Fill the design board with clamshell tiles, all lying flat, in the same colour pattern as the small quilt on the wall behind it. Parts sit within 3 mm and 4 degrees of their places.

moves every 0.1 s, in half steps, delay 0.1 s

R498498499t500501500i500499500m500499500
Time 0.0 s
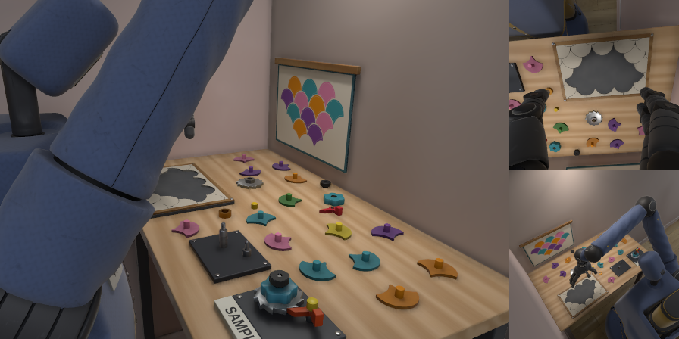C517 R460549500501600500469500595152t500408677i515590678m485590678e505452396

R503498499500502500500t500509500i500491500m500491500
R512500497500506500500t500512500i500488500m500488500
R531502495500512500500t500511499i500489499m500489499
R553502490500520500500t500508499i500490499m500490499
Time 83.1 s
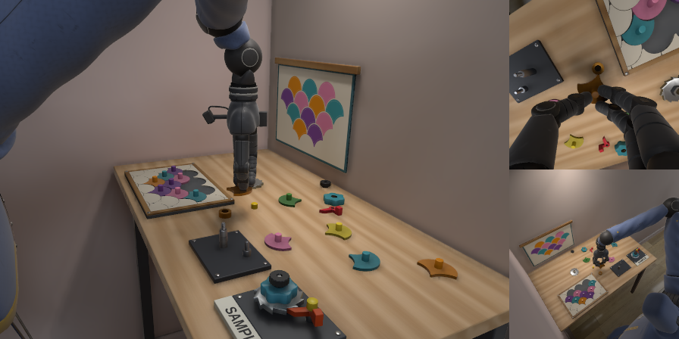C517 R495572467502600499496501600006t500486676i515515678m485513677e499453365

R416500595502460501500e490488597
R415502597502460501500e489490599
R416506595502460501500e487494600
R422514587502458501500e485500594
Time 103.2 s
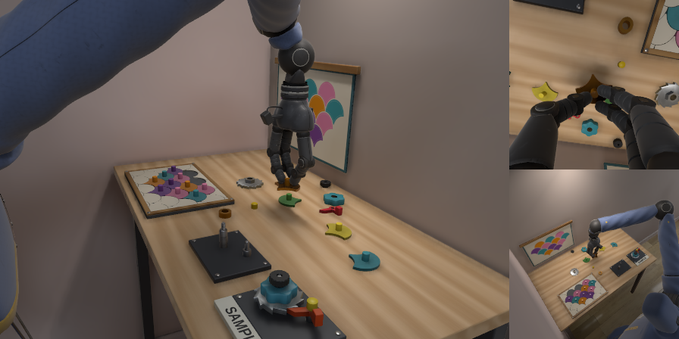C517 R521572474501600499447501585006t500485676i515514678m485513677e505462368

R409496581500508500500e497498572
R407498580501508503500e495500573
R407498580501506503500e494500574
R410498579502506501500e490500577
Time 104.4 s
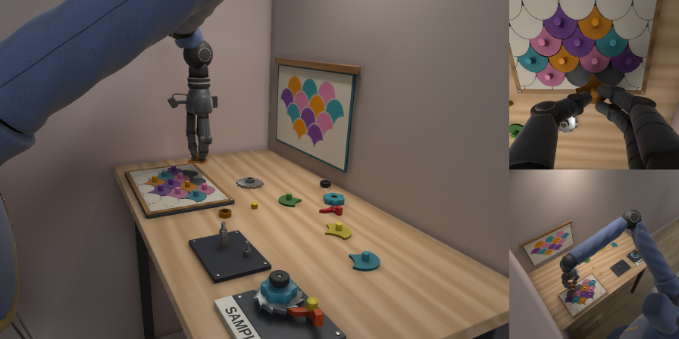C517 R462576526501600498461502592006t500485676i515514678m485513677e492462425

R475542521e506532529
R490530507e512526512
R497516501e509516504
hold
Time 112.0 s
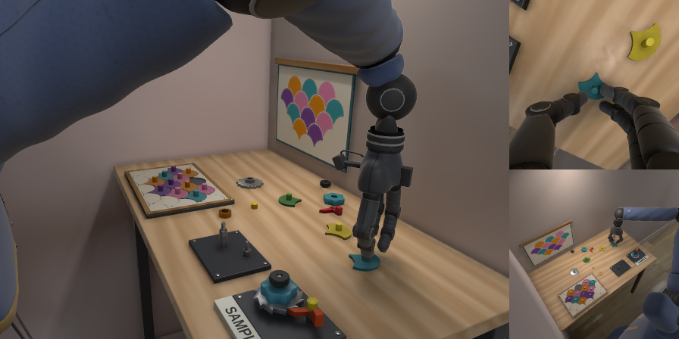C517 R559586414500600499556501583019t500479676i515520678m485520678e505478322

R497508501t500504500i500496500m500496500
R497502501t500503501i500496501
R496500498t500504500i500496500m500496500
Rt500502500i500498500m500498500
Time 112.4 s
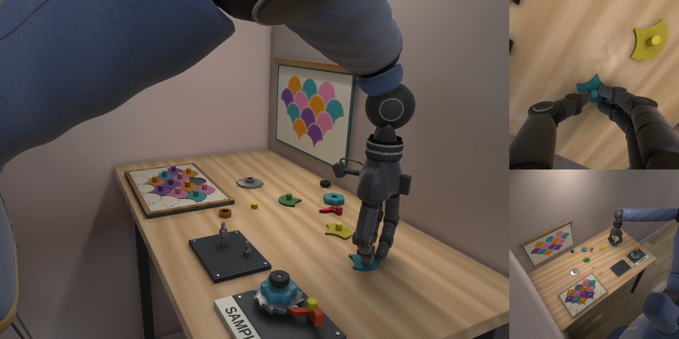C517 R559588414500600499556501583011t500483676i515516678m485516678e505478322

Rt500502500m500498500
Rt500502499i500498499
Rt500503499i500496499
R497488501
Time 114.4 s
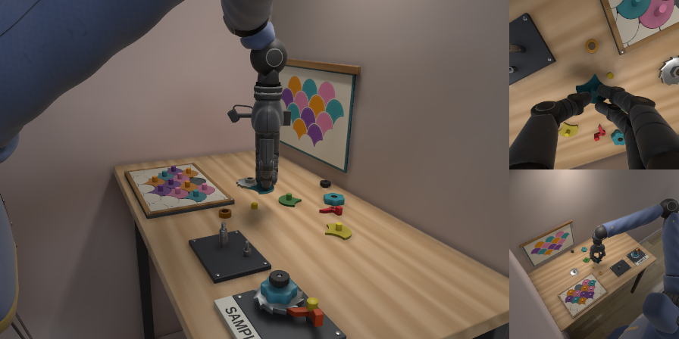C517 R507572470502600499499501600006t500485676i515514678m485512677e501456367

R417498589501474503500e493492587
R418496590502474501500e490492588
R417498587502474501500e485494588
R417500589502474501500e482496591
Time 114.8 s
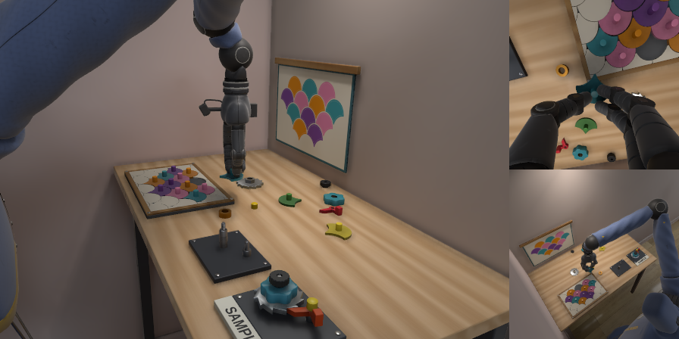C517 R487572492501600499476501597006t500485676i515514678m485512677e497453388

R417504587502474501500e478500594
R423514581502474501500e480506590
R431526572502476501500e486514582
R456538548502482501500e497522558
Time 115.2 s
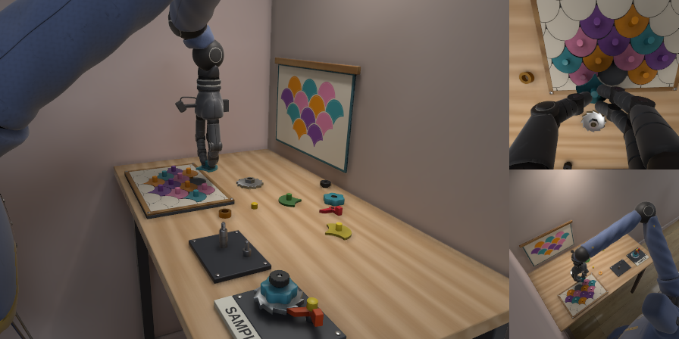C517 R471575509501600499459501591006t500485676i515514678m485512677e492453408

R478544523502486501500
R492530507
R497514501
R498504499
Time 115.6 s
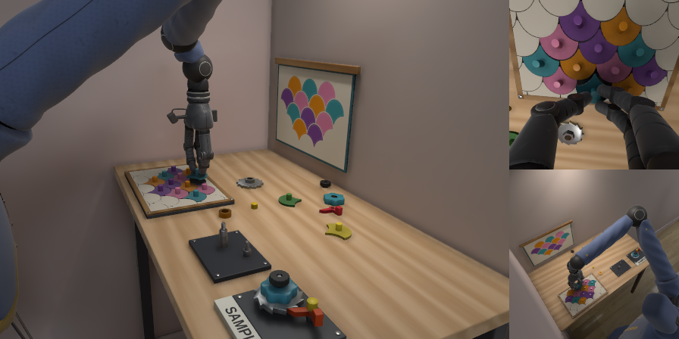C517 R467583514501600500452500588006t500485676i515514678m485512677e493457413

hold
hold
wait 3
R498500499
hold
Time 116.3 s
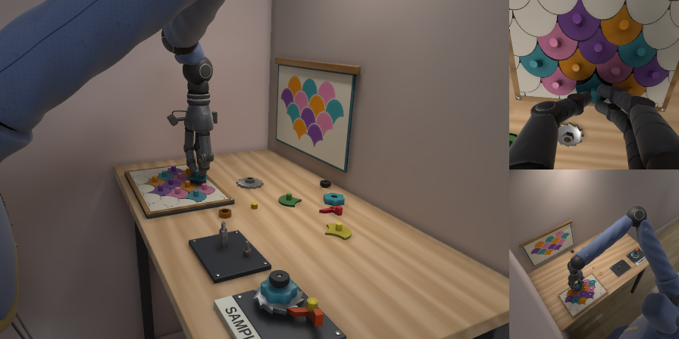C517 R467583514501600500452500588006t500485676i515514678m485512677e493457413

hold
hold
R494500499501506498500
R489504495501512498500
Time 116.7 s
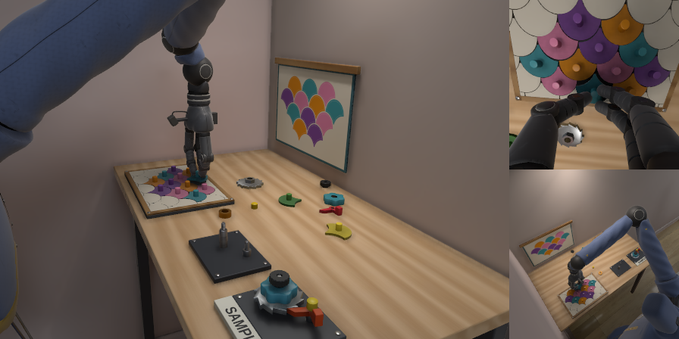C517 R467584513501600501454500589006t500485676i515514678m485512677e493457413

R491506496500510500500
R496506500
R497506501
R497506501
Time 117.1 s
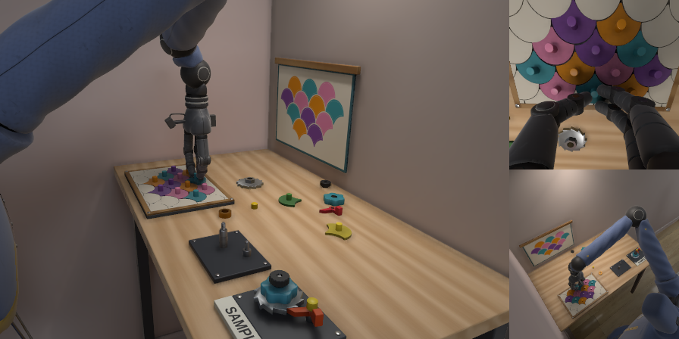C517 R466586513501600501458500591006t500485676i515514678m485512677e494459414

R497506501500498500500
R497504501501496498500
hold
hold
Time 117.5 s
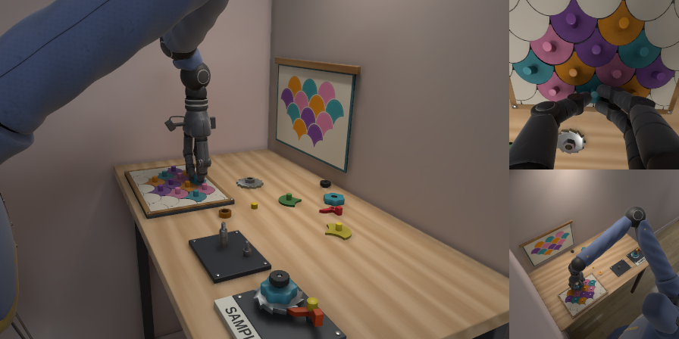C517 R466587513502600501456500590006t500485676i515514678m485512677e495459414

R497500501500496500500t500502500
R497498501500492500500t500501500i500499500
R497498501500492500500t500499500i500501500m500501500
R497498501500494500500t500498500i500502500m500503500
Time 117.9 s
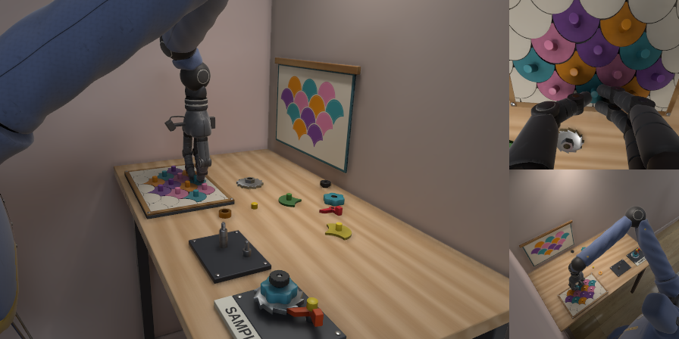C517 R466587513501600501452500588007t500485676i515515678m485512677e495459414

R497490501498502499500t500496500i500504500m500504500
R498480499498510499500t500500499i500500499m500501500e495490497
R498456499500508500500t500496500i500505500m500504501e489478486
R496432498t500488500i500512500m500513501e483468479
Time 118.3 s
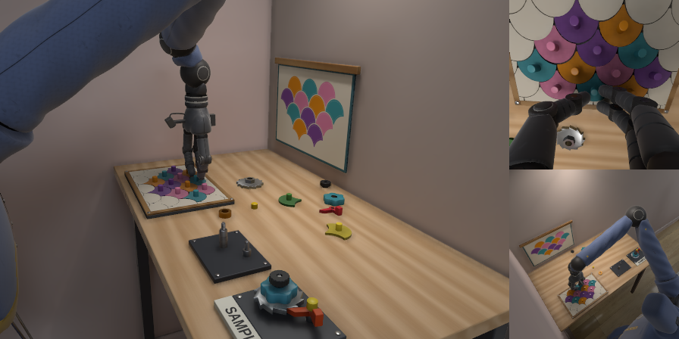C517 R466582513501600501455500590012t500482676i515517678m485515677e493456412

R496408500t500479501i500521501m500522501e474458475
R496392500499500502500t500482500i500518500e469452472
R491390500m500512500e464452474
R487396499e462454478
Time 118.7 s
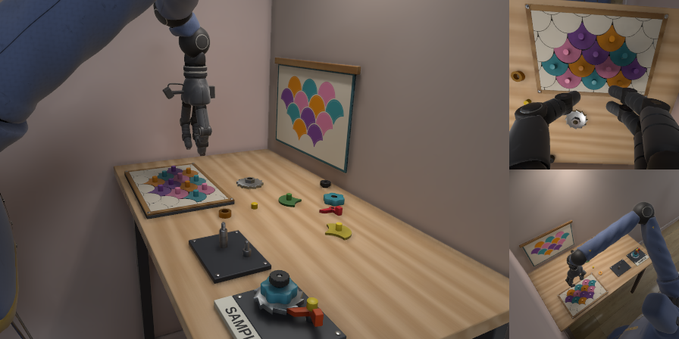C517 R465557512501600501456499590053t500461676i515537678m485537678e486445406

R478422496
R470452493
R474480494497500501500
R482494496
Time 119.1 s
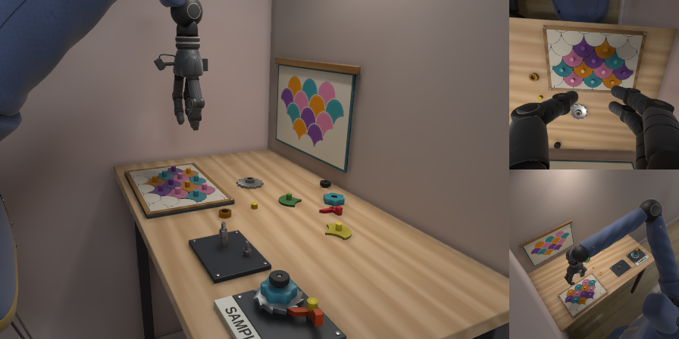C517 R460548511500600500456500590055t500461676i515538678m485538678e481440403

hold
hold
hold
hold
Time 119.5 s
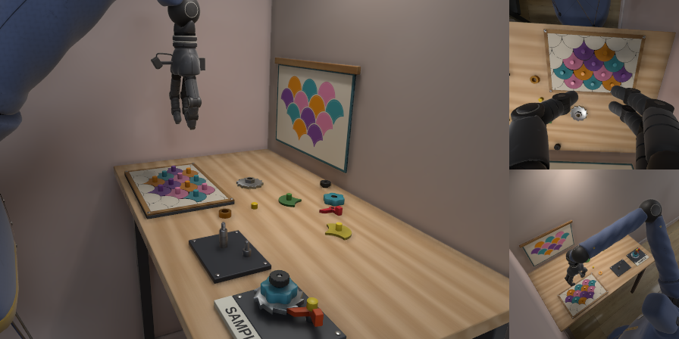C517 R460548511500600500456500590055t500461676i515538678m485538678e481440403

hold
hold
hold
hold
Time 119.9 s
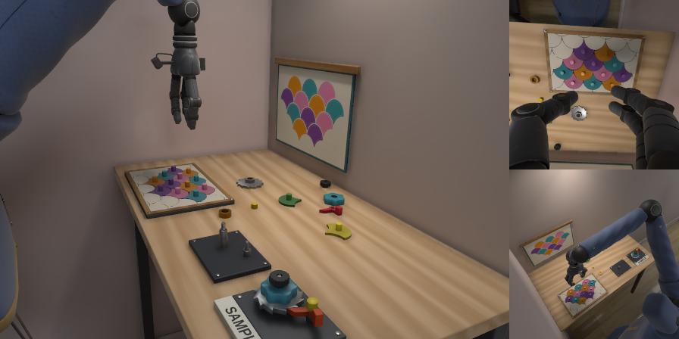C517 R460548511500600500456500590055t500461676i515538678m485538678e481440403

hold
hold
hold
hold
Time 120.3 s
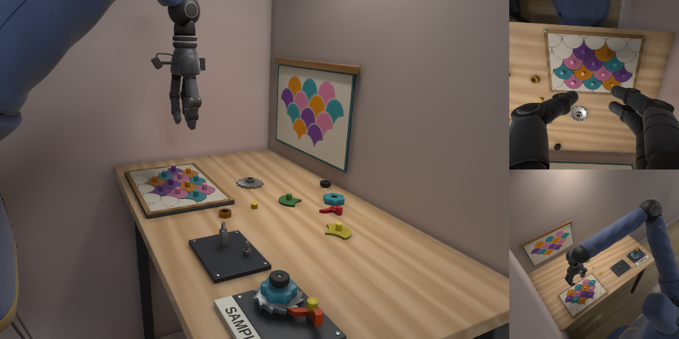C517 R460548511500600500456500590055t500461676i515538678m485538678e481440403

done
